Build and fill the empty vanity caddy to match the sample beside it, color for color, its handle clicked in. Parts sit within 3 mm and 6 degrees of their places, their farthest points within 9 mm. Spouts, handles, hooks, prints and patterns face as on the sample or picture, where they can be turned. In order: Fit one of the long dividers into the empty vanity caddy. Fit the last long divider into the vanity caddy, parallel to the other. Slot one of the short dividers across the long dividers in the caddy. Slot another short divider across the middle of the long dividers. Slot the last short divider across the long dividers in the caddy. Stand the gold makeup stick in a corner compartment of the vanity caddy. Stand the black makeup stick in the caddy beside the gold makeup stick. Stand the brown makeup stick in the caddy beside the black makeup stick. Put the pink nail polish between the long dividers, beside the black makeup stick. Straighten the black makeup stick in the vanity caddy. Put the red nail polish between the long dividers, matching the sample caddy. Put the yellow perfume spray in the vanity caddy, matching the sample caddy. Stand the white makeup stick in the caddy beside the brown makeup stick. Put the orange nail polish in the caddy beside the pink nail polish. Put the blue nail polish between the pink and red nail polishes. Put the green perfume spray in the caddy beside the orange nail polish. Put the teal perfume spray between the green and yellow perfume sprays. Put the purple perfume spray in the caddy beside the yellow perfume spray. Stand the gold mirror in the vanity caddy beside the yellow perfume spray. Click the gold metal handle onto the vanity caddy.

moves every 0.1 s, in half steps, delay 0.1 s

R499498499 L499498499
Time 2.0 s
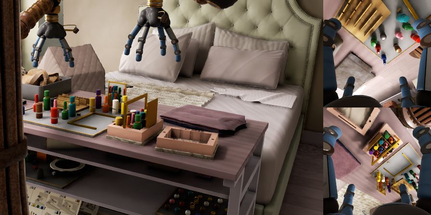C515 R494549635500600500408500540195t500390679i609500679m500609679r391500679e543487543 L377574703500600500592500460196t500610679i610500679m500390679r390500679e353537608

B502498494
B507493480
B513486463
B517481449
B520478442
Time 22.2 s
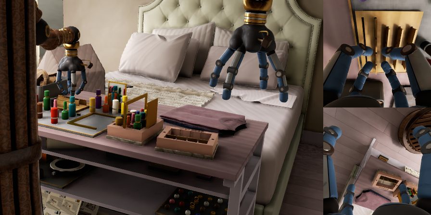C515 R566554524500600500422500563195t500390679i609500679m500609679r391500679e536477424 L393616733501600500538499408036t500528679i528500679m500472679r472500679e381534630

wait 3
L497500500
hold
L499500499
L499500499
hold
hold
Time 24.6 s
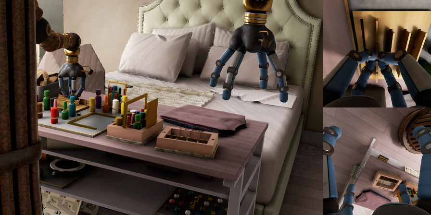C515 R566554524500600500422500563195t500390679i609500679m500609679r391500679e536477424 L394622734500600500537500407003t500511677i511498678m502489677r490502678e382533632

L499458499i461503467r540498465
L500442497t500473480
L516436484m497537469
L535438467499498501500e504514476
L558442448
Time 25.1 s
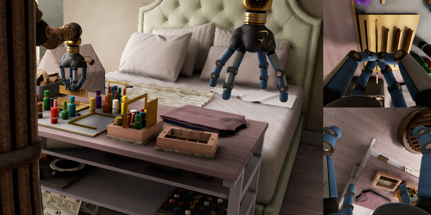C515 R566554524500600500422500563195t500390679i609500679m500609679r391500679e536477424 L398608731500600501538501407003t500511677i511498677m502489677r490502678e382535627

L579444432i461504468r540497466
L592450422499498499500
L596456418499496499500
L597460416497496500500i461505468m496537470r540497465
L597464416
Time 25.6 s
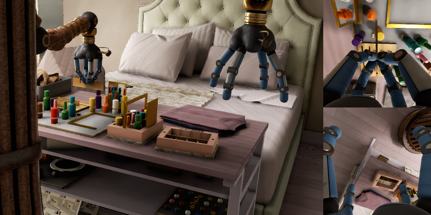C515 R566554523500600500422500563195t500390679i609500679m500609679r391500679e536477424 L423594710500600501540501408003t500511677i511498677m502489677r490502678e386541613

L599468415497498500500
L599470415499496499500
L599472415499496499500i461506468r540496465
L600474413
L600476413497498500500
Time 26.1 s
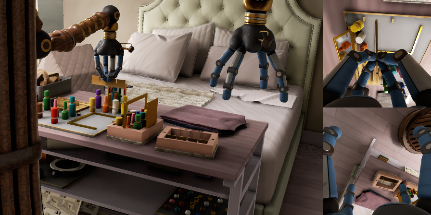C515 R566554524500600500422500563195t500390679i609500679m500609679r391500679e536477424 L450586687500600501543501410003t500511677i511498677m501489677r490501678e391543605

L599476415497496500500
L600478416499496499500i461507468m495536470
L599478415
L599480415499498499500
L599482415499496499500
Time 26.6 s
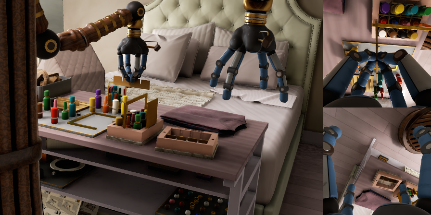C515 R566554524500600500422500563195t500390679i609500679m500609679r391500679e536477424 L478580664499600501545501411003t500511677i511498677m501489677r490502678e401541602

L599484415i461508468m494536470
L599486415499498499500
L599488415499498499500
L599490415500496497500i462509468r541495464
L599494415
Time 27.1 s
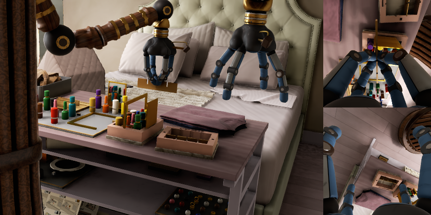C515 R566554524500600500422500563195t500390679i609500679m500609679r391500679e536477424 L507577641499600500548501412003t500511677i511499677m501489677r490502678e416536600

L599498415500498497500
L592504419499498499500
L583510428499498499500e558466493
L568520440500498497500t501472479i462510468m493536470r541494464e547470493
L551530457
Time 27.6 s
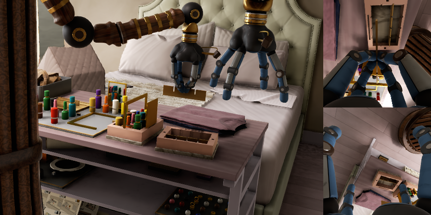C515 R566554524500600500422500563195t500390679i609500679m500609679r391500679e536477424 L531580620498600501550501414003t500511677i511499677m501489677r490501678e432527597

L530548473
L510564490499500496500
L499580499
L494588503i462511469m493536471
L494582503
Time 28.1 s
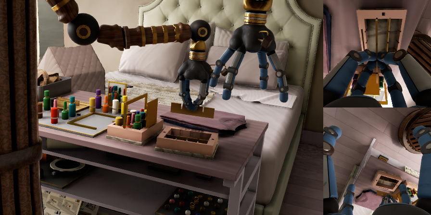C515 R566554524500600500422500563195t500390679i609500679m500609679r391500679e536477424 L536598616499600500550500414003t500511677i511499677m501489677r490501678e434526595

L494568503
L494548503
L494530503t501472480i462512469m492535471r541493464
L496514501
hold
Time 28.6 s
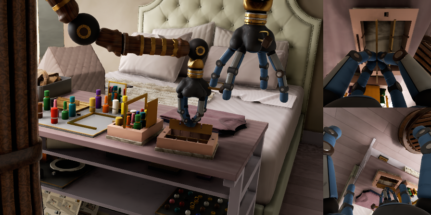C515 R566554524500600500422500563195t500390679i609500679m500609679r391500679e536477424 L536610616500600500550500414003t500511677i511499677m501489677r490501678e434526595

Lt501472479i462513468
hold
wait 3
L494498500
Lt501472479i462514469m491535471r541492463
hold
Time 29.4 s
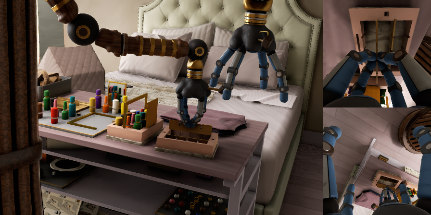C515 R566554524500600500422500563195t500390679i609500679m500609679r391500679e536477424 L536611616500600500550500414003t500511677i511499677m501489677r490501678e434526595

hold
L499500499t501472479
L496502499499498499500t501472479i463515469m491535472
L496504499t501472479
L496506499t501472479m490535472
L497508500t501472479
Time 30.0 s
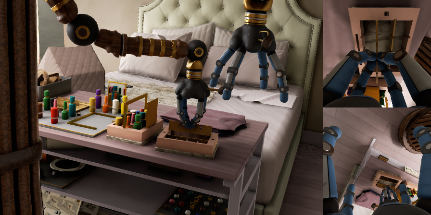C515 R566554524500600500422500563195t500390679i609500679m500609679r391500679e536477424 L536612616500600499551499414003t500511677i511499678m501489677r490501678e434526594

L497510500t501472479
L497506500t501472479i463516469
Lt501472479r542491463
Lt502472479
L497500500t502472479m490534472
L497502500t502472479
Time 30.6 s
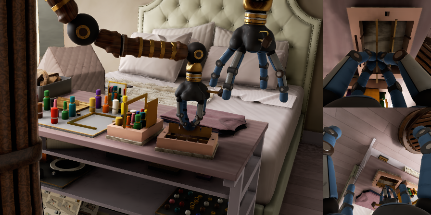C515 R566554524500600500422500563195t500390679i609500679m500609679r391500679e536477424 L535613616501600499551499414003t500511677i511499677m501489677r490501678e434526595

L497510500t502472479i463517469
L497520500t502472478m489534472
L497528500500500503500t502472478
L499530499t502472479
L496526499t502472479
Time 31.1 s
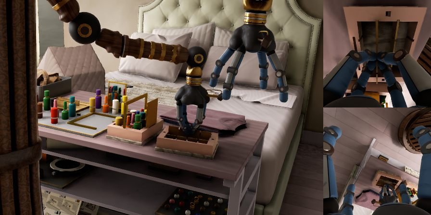C515 R566554524500600500422500563195t500390679i609500679m500609679r391500679e536477424 L536619616499600499551500414003t500511677i511499677m501489677r490501678e437524595

L496520499t502472479i463518469
L496516499t502472479r542490462
L497510500t502472479m489534473
Lt502472479
L496502499t502472479m488534473
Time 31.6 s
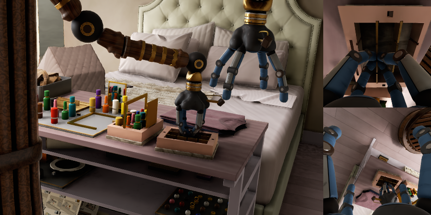C515 R566554524500600500422500563195t500390679i609500679m500609679r391500679e536477424 L536622616499600499551500414003t500511677i511499677m501489677r490501678e437523595

Lt502472479
Lt502472479i464519469
Lt501478485i469512476m495527480r534496473
L497500500t500492495i489504494m496510494r513497492
Lt500501500i501500500m500499500r499500500
L497498500t500501500m500499500
Lt500501500i502501500m500499500r499500500
L497496500t500501499i501501499m500499499r499499499
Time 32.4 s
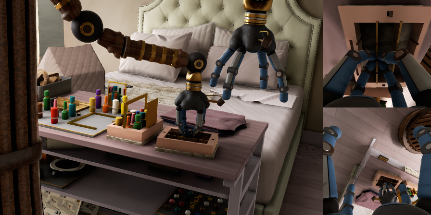C515 R566554524500600500422500563195t500390679i609500679m500609679r391500679e536477424 L536622616499600499551500414009t500514678i514498678m502486678r488502679e437524595

L496494499t500505499i505501499m499495499r493499499
L496484499t500513500i513501500m499486500r484498499
L496468499t500516500i516501500m498485501r482498499
L497444500t500509501i510501501m499490502r489499501
L497424500r496500501
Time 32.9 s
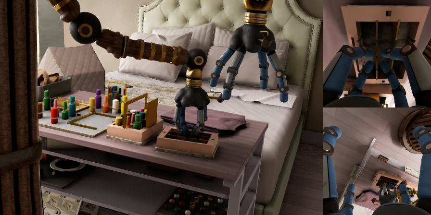C515 R566554524500600500422500563195t500390679i609500679m500609679r391500679e536477424 L535615616500600499551500414037t500529678i528500678m500472678r472500678e435526594

L497414500t500499501i500500501m500500501
L497412500
L493420504
L483434511
L459450530500502500500
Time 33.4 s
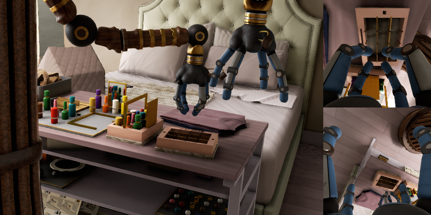C515 R566554524500600500422500563195t500390679i609500679m500609679r391500679e536477424 L534594617500600500551500414037t500528679i528500679m500472679r472500678e432528595

L434460550
L410472565499502501500
L398480577499502501500
L394488581500504503500
L391494581
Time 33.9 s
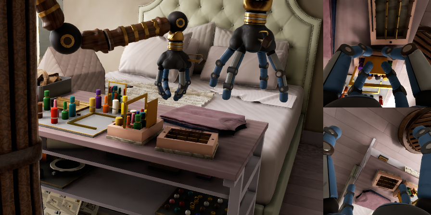C515 R566554524500600500422500563195t500390679i609500679m500609679r391500679e536477424 L511587635501600499548499413036t500528679i528500679m500472679r472500678e415537597

L391498581500502503500
L393502582500504503500
L393504582
L391506581501502501500
L391508581501502501500
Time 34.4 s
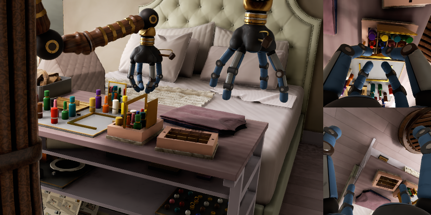C515 R566554524500600500422500563195t500390679i609500679m500609679r391500679e536477424 L482587657500600499546499411036t500528679i528500679m500472679r472500678e400542598

L393510579501504501500
L393512579
L396514579500502500500
L396514579500504500500
L396516579
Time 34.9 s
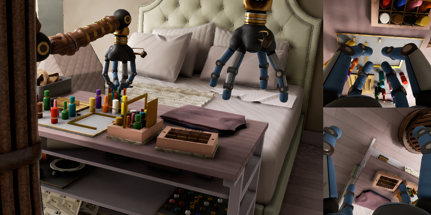C515 R566554524500600500422500563195t500390679i609500679m500609679r391500679e536477424 L454591679501600499543499410036t500528679i528500679m500472679r472500678e390544600

L394518578501502501500
L394520578501502501500
L394522578501502501500
L394522578501504501500
L396526577
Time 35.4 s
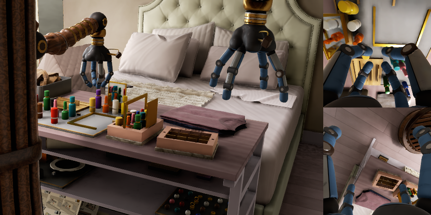C515 R566554524500600500422500563195t500390679i609500679m500609679r391500679e536477424 L425597700500600499540499408036t500528679i528500679m500472679r472500678e386544606

L398530577503502500500
L403532575503502500500
L405536570501502501500e482486547
L417538561501502501500
L431538553503502500500
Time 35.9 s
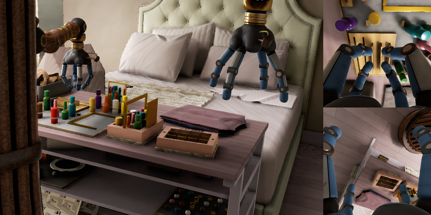C515 R566554524500600500422500563195t500390679i609500679m500609679r391500679e536477424 L399606720500600499538499408036t500528679i528500679m500472679r472500678e381540618

L451538538
L463536526
L479530513
L492520506501502501500
L499510501
